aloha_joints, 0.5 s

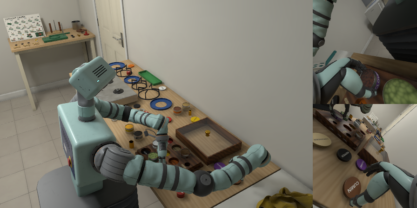R joints 63 43 -34 46 126 -101 -47, 602 -277 52, 0 0 -100, 13 99 0, 70, tips 12 -2 104, 20 80 105, 5 80 105. L joints 56 25 -54 108 104 -90 -6, 333 -53 49, 0 0 -100, 38 92 0, 46, tips 12 -9 105, 21 -68 105, 6 -67 106. Torso joints 257. Base. Camera -120 -917 969, 39 77 -51, 88 -47 -4
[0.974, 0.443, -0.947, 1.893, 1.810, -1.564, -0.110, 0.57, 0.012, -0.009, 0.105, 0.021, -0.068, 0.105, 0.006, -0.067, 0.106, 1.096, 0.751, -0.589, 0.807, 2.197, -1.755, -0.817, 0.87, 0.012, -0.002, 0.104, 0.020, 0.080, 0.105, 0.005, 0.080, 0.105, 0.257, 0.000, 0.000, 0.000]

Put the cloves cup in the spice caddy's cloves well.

[0.971, 0.442, -0.948, 1.890, 1.805, -1.562, -0.115, 0.79, 0.013, 0.000, 0.105, 0.021, -0.076, 0.105, 0.006, -0.077, 0.106, 1.096, 0.752, -0.589, 0.808, 2.197, -1.755, -0.817, 0.87, 0.012, -0.002, 0.104, 0.020, 0.081, 0.105, 0.005, 0.080, 0.105, 0.257, 0.000, 0.000, 0.000]
